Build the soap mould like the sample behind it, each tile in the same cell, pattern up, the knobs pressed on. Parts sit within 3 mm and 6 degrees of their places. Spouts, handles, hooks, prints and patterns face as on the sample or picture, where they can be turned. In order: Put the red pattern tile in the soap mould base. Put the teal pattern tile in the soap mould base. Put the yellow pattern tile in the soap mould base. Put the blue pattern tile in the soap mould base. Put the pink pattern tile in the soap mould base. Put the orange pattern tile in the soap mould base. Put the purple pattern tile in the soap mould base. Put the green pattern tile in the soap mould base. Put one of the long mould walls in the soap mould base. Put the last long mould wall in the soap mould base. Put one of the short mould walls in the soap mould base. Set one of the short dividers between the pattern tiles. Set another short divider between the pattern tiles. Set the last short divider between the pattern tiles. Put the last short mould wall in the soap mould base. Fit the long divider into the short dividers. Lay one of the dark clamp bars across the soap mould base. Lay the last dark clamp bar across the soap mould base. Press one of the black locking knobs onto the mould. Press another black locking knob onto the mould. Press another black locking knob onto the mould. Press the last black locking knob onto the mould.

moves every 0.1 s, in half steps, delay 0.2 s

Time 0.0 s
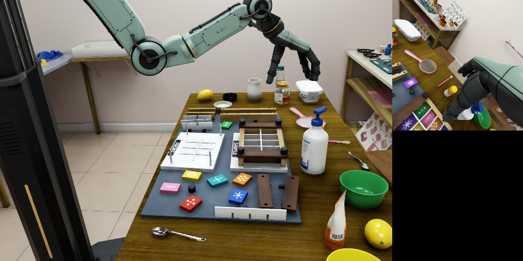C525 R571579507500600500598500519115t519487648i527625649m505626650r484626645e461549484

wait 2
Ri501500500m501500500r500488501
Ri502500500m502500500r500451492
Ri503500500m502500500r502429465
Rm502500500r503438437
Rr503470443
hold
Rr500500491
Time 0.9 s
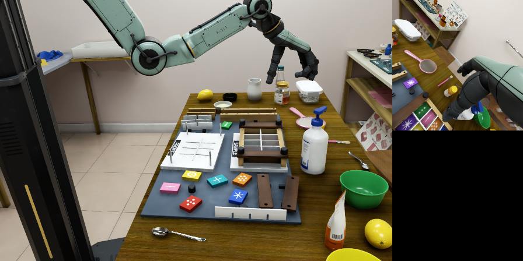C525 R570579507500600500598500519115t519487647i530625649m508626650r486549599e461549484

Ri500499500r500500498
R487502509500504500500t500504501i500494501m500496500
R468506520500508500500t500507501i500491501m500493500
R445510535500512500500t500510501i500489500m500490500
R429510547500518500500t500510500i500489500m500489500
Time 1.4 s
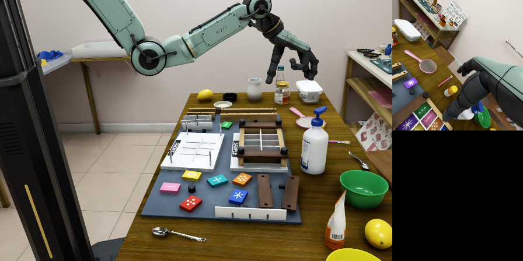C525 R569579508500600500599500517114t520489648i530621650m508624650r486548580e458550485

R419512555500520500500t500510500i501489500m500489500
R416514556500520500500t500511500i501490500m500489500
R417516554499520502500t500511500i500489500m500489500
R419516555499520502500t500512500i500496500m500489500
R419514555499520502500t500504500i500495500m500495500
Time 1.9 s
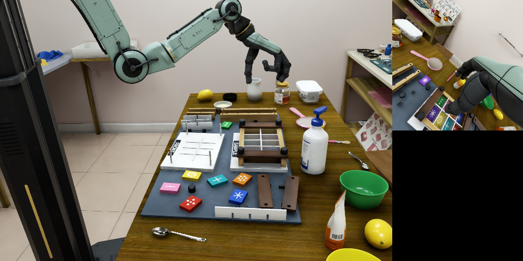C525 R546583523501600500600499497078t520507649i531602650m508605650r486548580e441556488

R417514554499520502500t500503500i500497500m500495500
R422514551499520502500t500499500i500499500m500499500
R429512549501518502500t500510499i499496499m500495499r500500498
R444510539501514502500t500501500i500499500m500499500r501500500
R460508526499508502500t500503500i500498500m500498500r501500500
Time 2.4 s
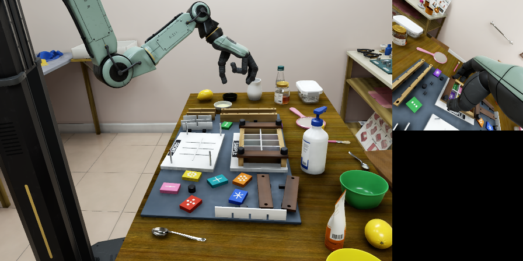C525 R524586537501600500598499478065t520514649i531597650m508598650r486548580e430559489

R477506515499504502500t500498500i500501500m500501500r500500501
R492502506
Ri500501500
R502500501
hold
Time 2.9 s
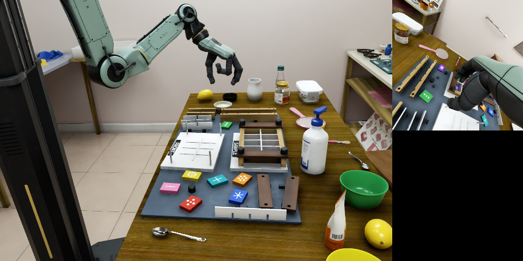C525 R518587541500600500596500474062t520516648i530596650m508597649r487548580e428559490

B496500500
B485500500
B472500500
B460500500
B453500501
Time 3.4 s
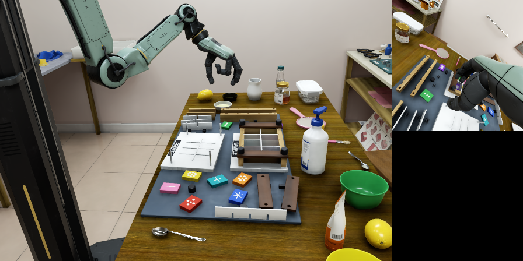C525 R515588541499600500597501474062t520516648i531597650m508597649r487548580e422559489

B450500501
B452500501
B457500500
B468500500
B481500500
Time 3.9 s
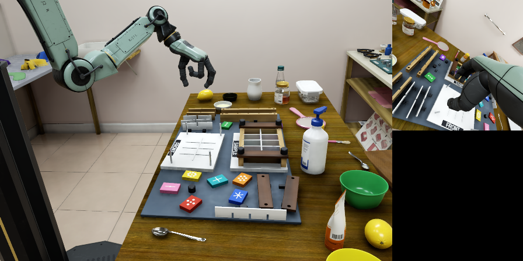C525 R489587536500600500597500474062t520516648i531597650m508597649r487548580e397559484

hold
hold
hold
hold
hold
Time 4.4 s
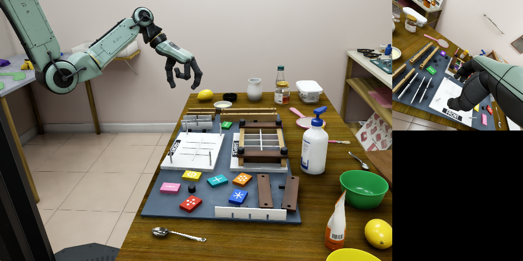C525 R482588535500600500597500474062t520516648i531597650m508597649r487548580e392559483

R497506474500502500500t500501500i500499500
R503520445500506500500t500505500i500496500m500496500
R505530421500510500500i500495500
R503534405500510500500t500505500i500495500m500496500
R501536397500510500500t500504500i500495500m500496500
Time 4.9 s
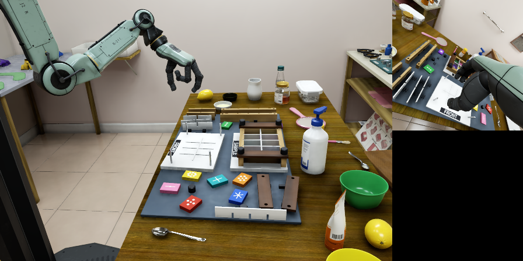C525 R482591527500600500596500471058t520518648i531595650m508595649r487548580e388560478

R501536397501512498500m500496500
R503536399499512498500t500502500i500499500m500499500r500500499
R503538399498510499500t500499500i500499500r500501500
R503538399498512499500t500499500m501500500r500501500
R503538397498512499500t500503500i500498500m500498500r500500499
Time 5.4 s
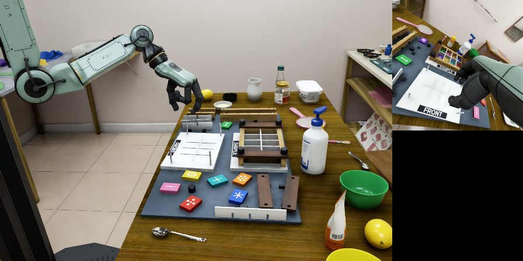C525 R483600499500600501592501462048t520523648i531589650m508590649r487548579e377560469

R503536397499512498500t500501500i500499500m500499500r500499500
R505536398499512498500t500501500
R503538399498510499500i500501500m500499500r500500501
R503536397496510499500
R503536397496512499500
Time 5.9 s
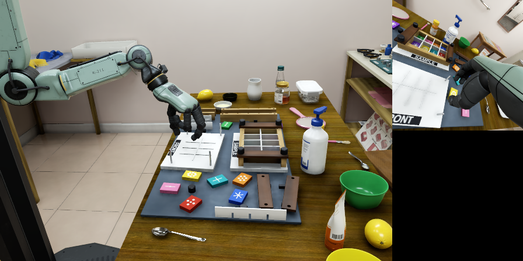C525 R484611471500600501588501452046t520523648i530588650m508590649r487548579e370560469

R505536400498512499500
R505536398499512498500
R505536398499512498500
R504534404498510499500
R504532416496510499500
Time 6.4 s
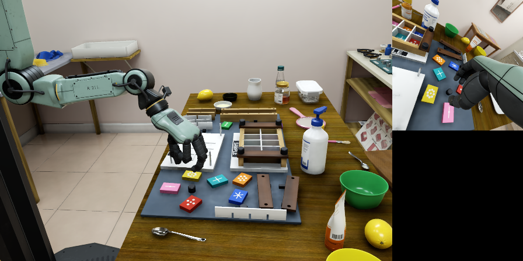C525 R485621443500600501582500443046t520523648i531589650m508588649r487548580e373560471

R504534447
R502534478498502501500
R502520494
hold
R500500500
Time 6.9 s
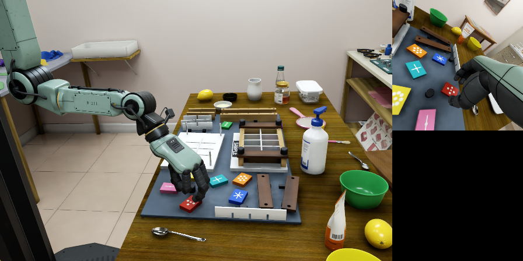C525 R485630428500600500579500439046t520523648i531589650m508588649r487548580e378560470

hold
R500502500
R500512500500502500500
R502524501
R502526501
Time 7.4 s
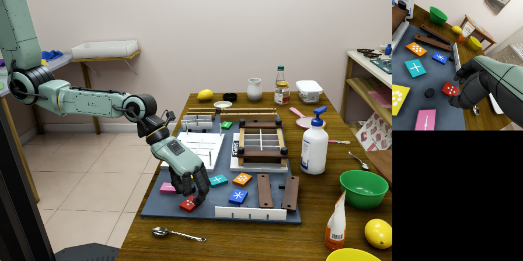C525 R485631427500600500579500438046t520523648i531589650m508588649r487548580e378560470

R500522500
R500514500
hold
hold
hold
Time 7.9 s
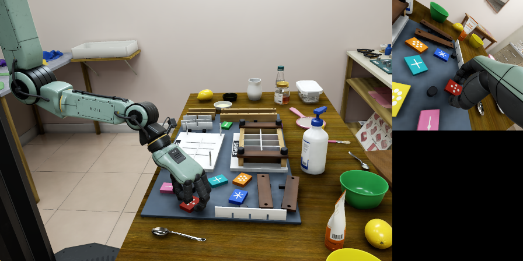C525 R486636427500600500578500438046t520523648i531589650m508588649r487548580e379560470

R500502500t499503500i500497500m500498500
Rt499504500i500495500m500496500
Rt500504500
R500500500t500504500i500495500m500496500
Rt500504500i500495500m500496500
Ri500495500m500496500
Rt500499500i500501500m500496500
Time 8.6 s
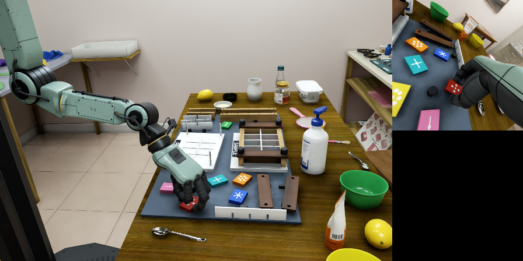C525 R486637427500600500578500438036t519528648i531583650m508584649r487548580e379560470

R500496500t500502500i500499500m501500500
R499476502t501507499i500497499m500499499r500500497
R498458506500496500500m500499499r500500496
R498460524500476500500t500507498i500496499m500497499
R496474545500456500500t500504499i500497500m500497500r500500496
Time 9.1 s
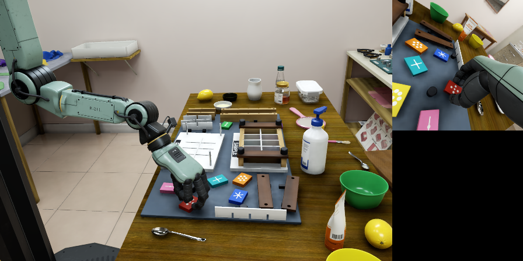C525 R486633428500600500579500438030t520532648i531580650m508581649r487549579e378560470

R495488557500446500500t499499501i500499501m500499501r500500503
R493494562500440500500t499499502i500498501m500497501r500500504
R495496565502438499500t500500501i500496500m500497501
R496498561502440499500t500504500i500495500m500496500
R498500539502462501500t500505500i500495500m500495500
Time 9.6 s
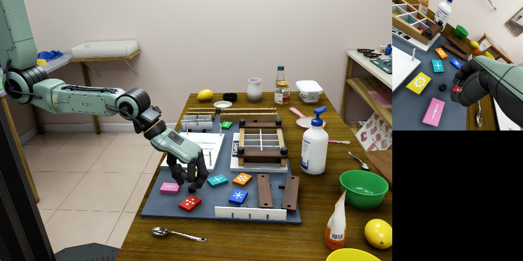C525 R484628441500600499598500479024t519534649i531577650m508578650r487548579e373560472

Ri500495500m500495500
R499500502t500504500i500495500m500495500
Rt500504500i500495500m500495500
R500500500500500500500t500505500i500495500m500495500
Rt500504500i500494500m500495500
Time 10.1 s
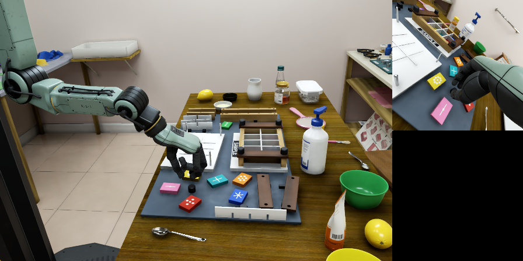C525 R484627448500600500600500501010t520540649i531569650m508571650r487549580e373560472

Rt500505500m500495500
R502500494500506500500t500496500i500507500m500505500
R502500486500514500500t500492500i500512500m500510500
R502500476500524500500t500488500i500518501m500514500
R504498464500534500500t500488500i500513500m500513500
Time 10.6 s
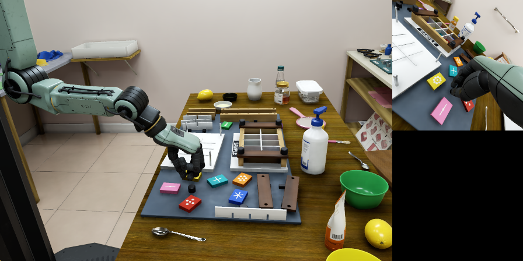C525 R484627447500600500600500498004t520544649i531566650m508567650r487549580e373560472

R505498458500540500500t500488500i500511500m500512500
R504500455500544500500t500489500i500509499m500510500
R504500454498546499500
R506498454498544499500
R507500460500538500500
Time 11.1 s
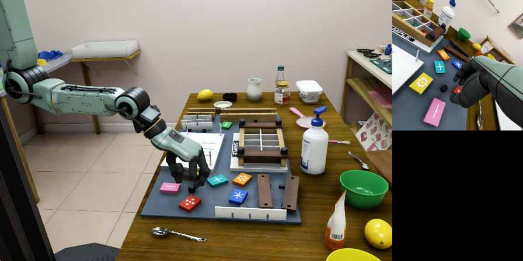C525 R485627436500600501593500463041t520526649i531586650m508587650r487549580e375560472

R503506468499532502500
R502512478498522501500
R503518490
R501518498
R498508501500500500500
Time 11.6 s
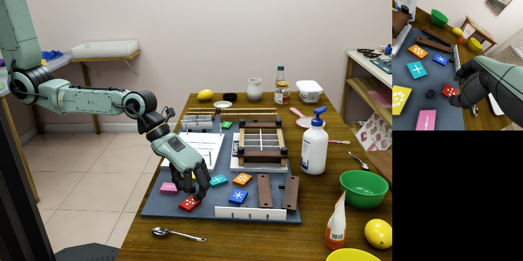C525 R486629428500600500579500438045t520524649i531588650m508588650r487549580e379560470

hold
hold
R500500500
R500508500
R498518501500502500500
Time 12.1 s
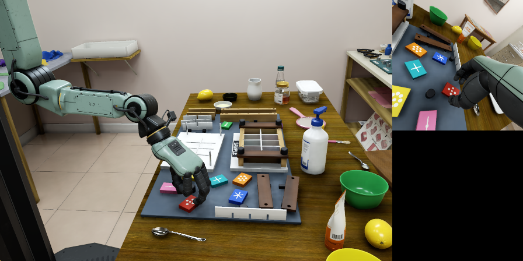C525 R486631428500600500578500438045t520524649i531588650m508588650r487549580e379560470

R498524501
R499524502
R500520500
hold
hold
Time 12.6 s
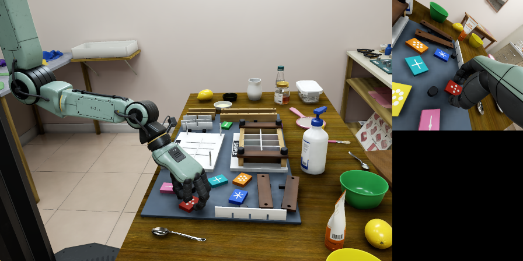C525 R485636428500600500578500437045t520524649i531588650m508588650r487549580e379560470

hold
Rt500505500i500497500m500496500
R500502500t500506500i500495500m500495500
Rt500506500m500495500
Rt500505500i500495500m500495500
Rt500499500i500495500m500499500
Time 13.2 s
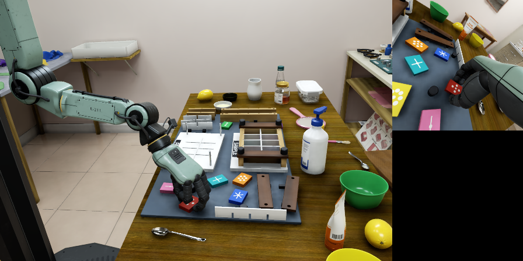C525 R485637428500600500578500437037t520528649i531585650m508585650r487549580e379560470

Rt500501500i500499500
Rt500506499i499499500m500498499r500500499
R500496500t501510498i499499499m500496499r500500496
R499476502i499498499
R498458506500496500500i500496499m500495499r500500496
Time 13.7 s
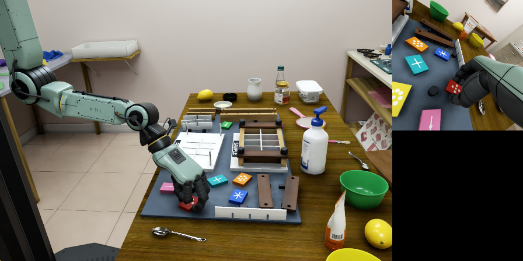C525 R485637428500600500578500437035t520529649i530583650m508583650r487549578e379560470

R498460524500476500500i500495499r500500497
R496474545500456500500r500500497
R495486557500446500500r500501497
R496494561500442500500r500501497
R496498561500440500500
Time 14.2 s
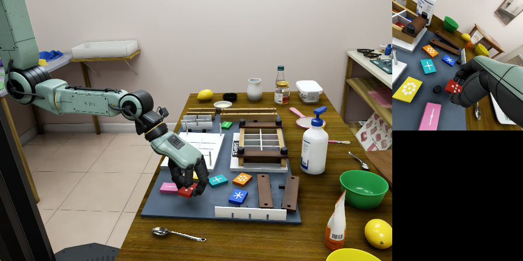C525 R485628436500600500592500461034t520530649i531583650m509583650r487549573e374560472

R496498561502440501500r500501497
R495498563502440501500
R495496563502438499500
R495496565504438499500r500501498
R495498563502438501500
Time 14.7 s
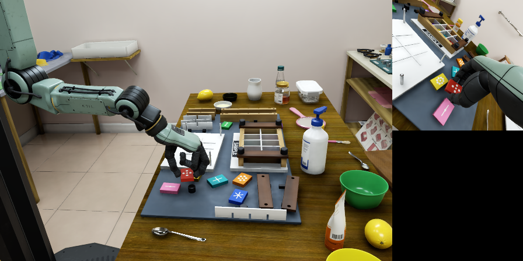C525 R483627454500600499598500517034t520530649i531583650m509582650r486550569e373560472

R495498563502438501500
R495498563502438501500
R495496563502438501500
R495496565501438502500
R495498565501438502500
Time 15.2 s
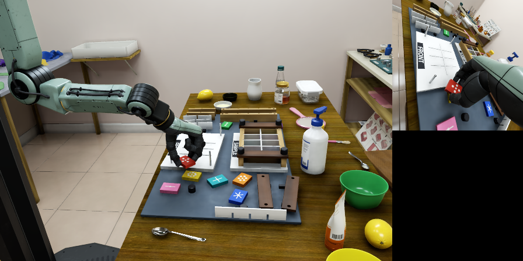C525 R482627471501600499572500569034t520530649i531583650m509582650r486551567e380560470

R495498563502440501500
R497502557504444501500
R496510551501452502500
R497522532501470502500
R499530512
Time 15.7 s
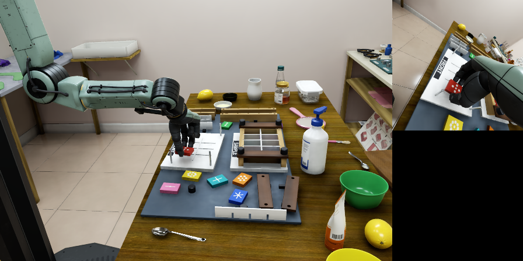C525 R480627487500600499527501596034t520530649i531583650m509582650r486551567e392560468

R500522500
hold
R500500500
hold
R500500500501500498500
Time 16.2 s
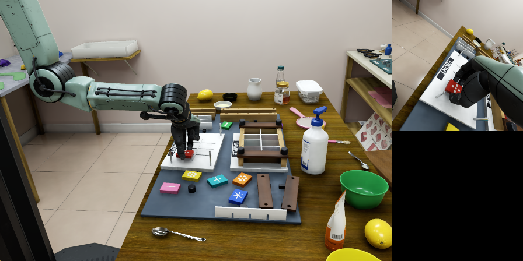C525 R480631488500600500522500597034t520530649i531583650m509582650r486551567e395559468

R500502500503498497500t500507499i500497500
R498502499506498493500t499506499m499496499r500500501
R498504499505500495500i500498500m499497499r500500502
R499506498t500505499r500499503
R502506499m500497499
R502504501r500499502
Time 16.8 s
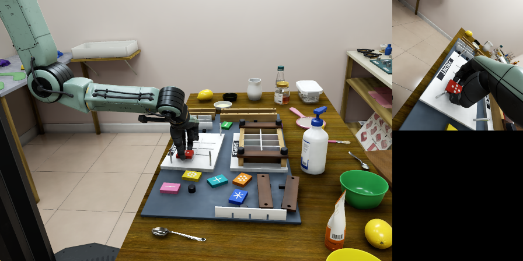C525 R480632489503600503522496598034t519529649i531583650m508582650r486551569e394559468

hold
Rr500500502
hold
hold
Rt500503500i500499500m500499500
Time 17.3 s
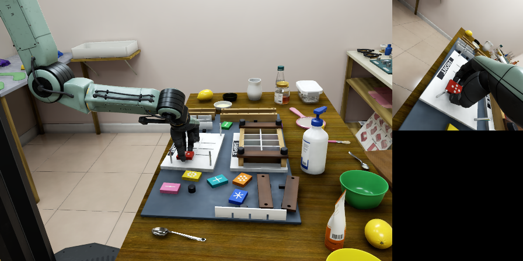C525 R480633488503600503522496598034t520529649i531583650m508582650r486550572e394559468

Rt500501500i500499500m500499500r500500499
Rt500499500i500501500m500501500
hold
Rt500499500i500502500m500501500
Rt500499500i500502500m500502500
Rt500496500i500505500m500505500
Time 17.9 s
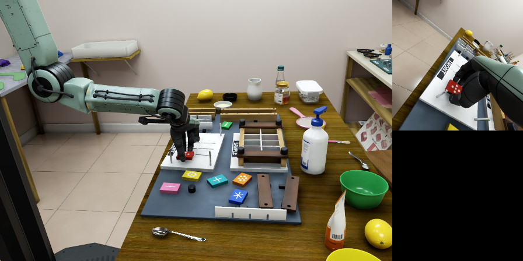C525 R480633488503600503522496598037t519527649i531584650m508584650r486550571e394559468

R500496500t500493500i500508500m500508500r500499504
R500478500t500490500i500510500m500510500r500499506
R500458500t500491500i500508500m500509500r500499506
R501444498r500499504
R506440491500506500500r500499503
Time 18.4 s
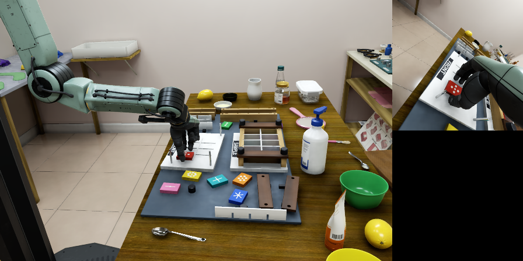C525 R480630488503600503522496598055t519520649i531593650m508593650r487549576e393559468

R524452467499524502500
R541470443499542502500r500500501
R553484427499554502500
R558490423499560504500
R559494421499560504500
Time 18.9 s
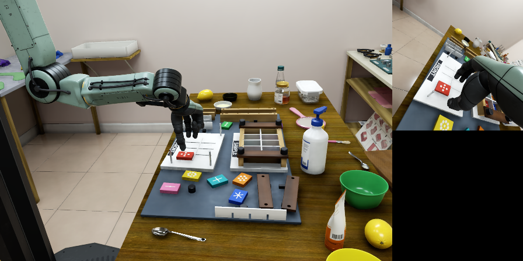C525 R487617480503600502543497590062t519515649i531596650m508597650r487548580e393559467

R559496421498560501500
R557498422498558501500
R553504427498554501500
R534526451498536501500
R516546478496518499500
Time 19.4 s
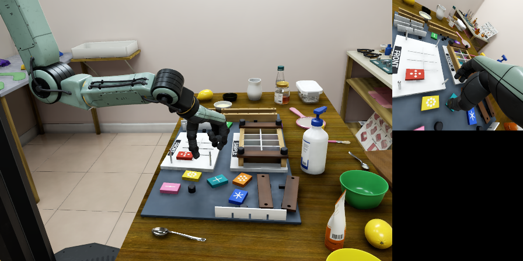C525 R502616458500600501585499553062t519515649i531596650m508597650r487548580e398558464

R504552495
R500546500
R499540502
R500534500
R500520500500500500500
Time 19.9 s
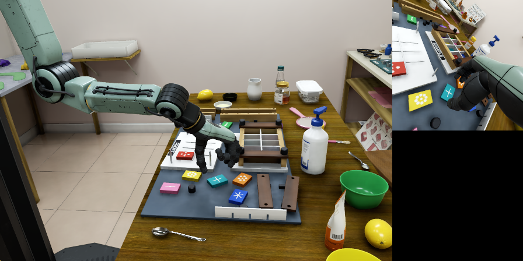C525 R506628453500600500591500542062t519515649i531596650m508597650r487548580e400558463

hold
hold
hold
R498512501
R498526499
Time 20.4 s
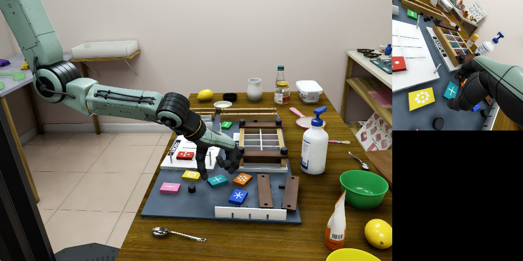C525 R506631453500600500591500542062t519515649i531596650m508597650r487548580e400558463

R500528500
R502522501
R500512500
hold
hold
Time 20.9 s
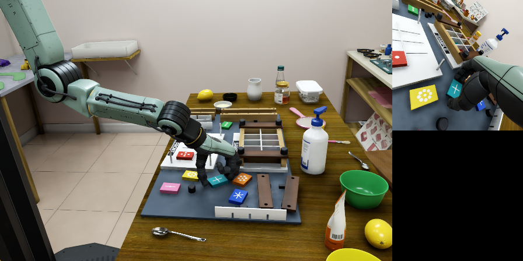C525 R506637453500600500591500542062t519515649i531596650m508597650r487548580e401558462

hold
Rt500502500i500498500m500498500
R500502500t500505500i500495500m500494500
Ri500494500
Rt500505500i500494500m500494500
Rt500504500i500494500m500494500
Rt500499500i500499500m500494500
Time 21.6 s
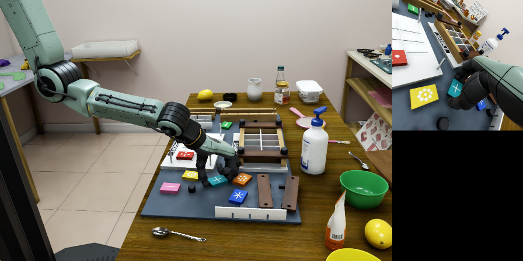C525 R505637453500600500591500542053t519519649i531591650m508592650r487548580e401558462

Rt500503499i499498499m500499499
R500498500t501508499i499497499m500498499r500500497
R500482500t501510498i499496499r500500496
R500464500t501509499i500495500m500497499
R500454500m500496499r500500496
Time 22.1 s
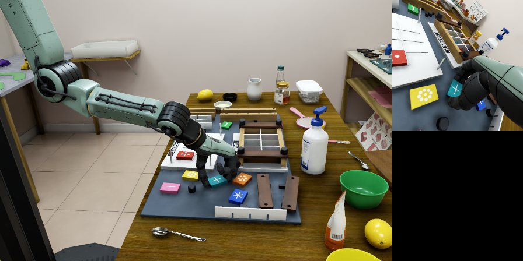C525 R505635453500600500591500542050t520520649i531589650m508590650r487548577e401558463

R499452502
R499450504t500508499r500500497
R495450509500504500500r500501497
R486456529500512500500
R473464553500522500500r500501497
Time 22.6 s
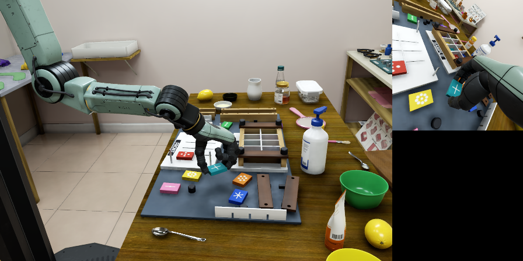C525 R505623454500600500591500542050t519520648i531589650m508589650r487548573e398559464

R463478573500530500500
R459492582500532500500r500501497
R459498582502532501500
R462498577502532501500
R463498573502530501500i499495499r500502499
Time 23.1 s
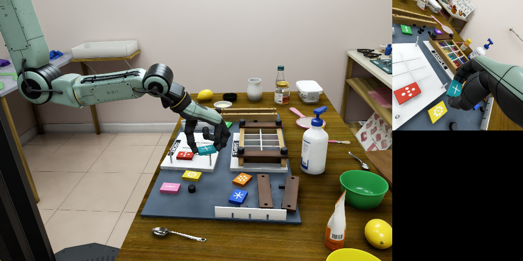C525 R497617471500600499598500518050t519520648i531589650m508589650r487550569e381560470

R463498573502530501500
R463500573500530500500
R464506573500530500500
R468516564502526501500
R480534542502516501500
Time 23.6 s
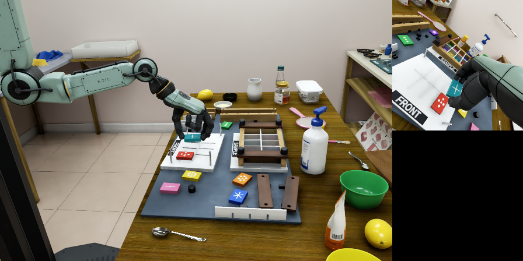C525 R486616491500600499599499489050t519520648i531589650m508589650r487552567e372560468

R490546520502508501500
R496546505
R499542502
R500536500
R500528500
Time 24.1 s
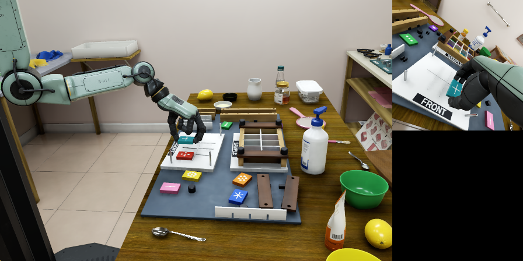C525 R482626499500600500598500478050t519520648i531589650m508589650r487552567e373560468

R500516500
hold
hold
R502500499502502494500
R504500499503502490500t501507499i500496499
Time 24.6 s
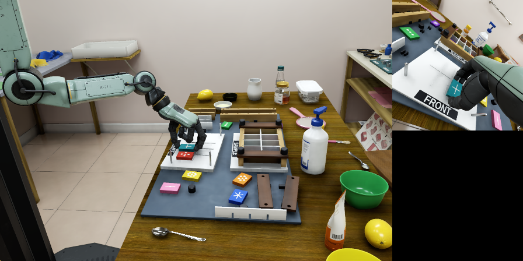C525 R482632499500600500598500478050t519520648i531589650m508589650r487552567e374560468

R502500501502502494500m500497499r500499501
R500500500t501506500r500499502
R500504500t501505500i500497500m500498500r500499503
R500506500
R500506500r500499502
